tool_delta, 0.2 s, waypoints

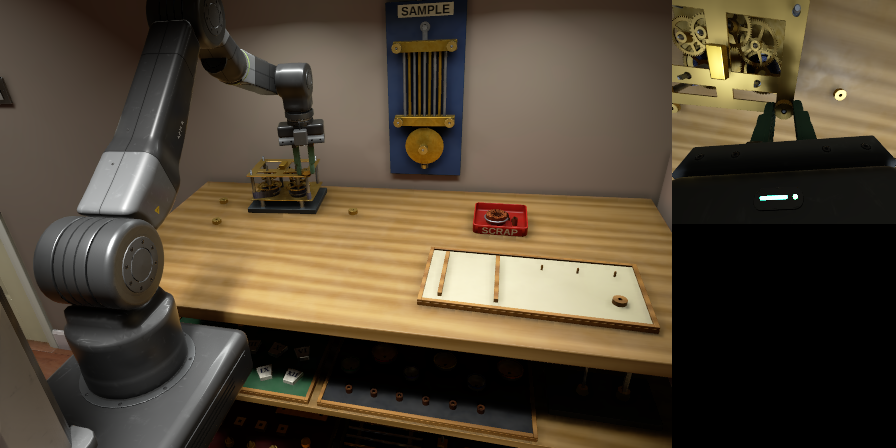R -115 470 1183, 0 100 0, 100 0 0, 22. Base. Camera 592, -4 47 88, 100 8 0

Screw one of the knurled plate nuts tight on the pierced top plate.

R500500500500500500515
